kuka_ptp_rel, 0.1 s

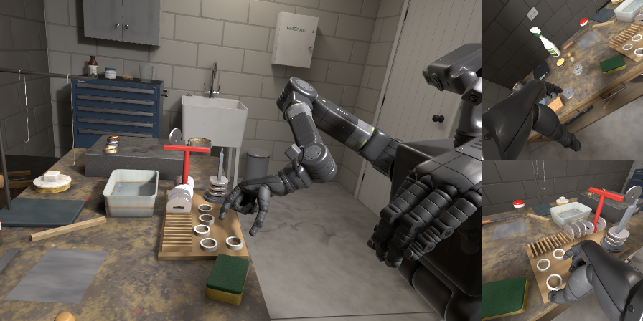R joints 126 26 -114 122 -125 81 -19, 526 -56 62, 43 40 -81, 69 -72 1, 49, tips 15 4 125, 15 90 126, 6 44 74, -10 40 66, -21 39 59. L joints -28 110 85 123 100 -95 53, 381 282 238, 0 0 -100, -100 0 0, 96, tips 15 12 123, 21 -106 124, 4 -106 125, -13 -107 122, -28 -104 102. Torso joints 178. Base. Camera 657 542 411, -19 -93 -32, -98 16 12

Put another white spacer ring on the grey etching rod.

R: PTP_REL {A1 -0.56, A2 -0.25, A3 -0.20, A4 -0.26, A5 -0.54, A6 -0.33, A7 -0.45}
R: GRIP(49.0)
